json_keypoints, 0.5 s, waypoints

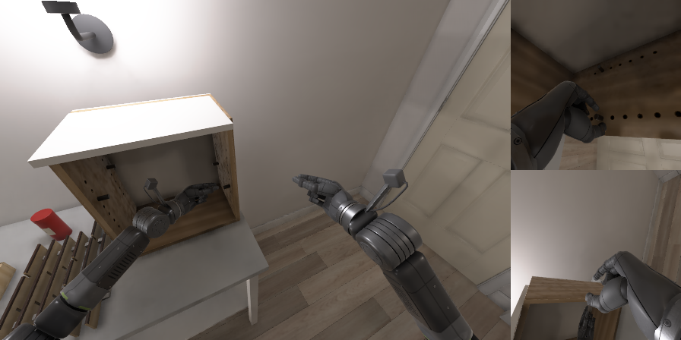R 445 -117 323, 57 82 0, 75 -51 -42, 15, tips 15 25 124, 15 69 125, 6 43 74, -10 41 66, -21 39 59. L 566 150 182, 42 -91 1, -83 -38 42, 14, tips 15 -25 124, 15 -67 125, 7 -43 74, -10 -40 66, -21 -39 60. Base. Head 0 38. Camera 79 1 640, 79 0 -62, 0 -100 0
{"right": {"points": [377.3, -215.6, 323.0, 432.2, -107.7, 330.6, 458.6, -125.9, 315.6], "thumb": [14.6, 25.5, 124.4], "index": [14.8, 68.7, 125.0], "middle": [6.4, 43.2, 74.0], "ring": [-9.8, 40.6, 66.0], "little": [-21.4, 39.5, 59.0]}, "left": {"points": [515.5, 259.0, 181.2, 551.4, 143.5, 189.3, 579.7, 156.4, 174.9], "thumb": [15.2, -25.5, 124.1], "index": [15.3, -66.6, 125.1], "middle": [6.6, -43.0, 74.1], "ring": [-10.1, -40.0, 66.0], "little": [-21.1, -39.0, 59.8]}, "base": [0.0, 0.0, 0.000], "head": [0.000, 0.664]}

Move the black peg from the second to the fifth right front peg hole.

{"right": {"points": [377.3, -215.7, 322.9, 432.0, -107.7, 330.8, 458.6, -126.0, 315.7], "thumb": [14.8, 26.2, 124.2], "index": [14.8, 68.9, 125.1], "middle": [6.4, 43.5, 73.7], "ring": [-9.8, 40.8, 65.4], "little": [-21.2, 39.4, 58.4]}, "left": {"points": [533.5, 238.2, 151.4, 568.2, 122.2, 158.8, 597.8, 135.6, 143.6], "thumb": [14.5, -25.0, 124.0], "index": [14.9, -68.6, 124.9], "middle": [6.6, -44.1, 74.4], "ring": [-10.1, -40.8, 66.2], "little": [-20.8, -38.8, 59.3]}}
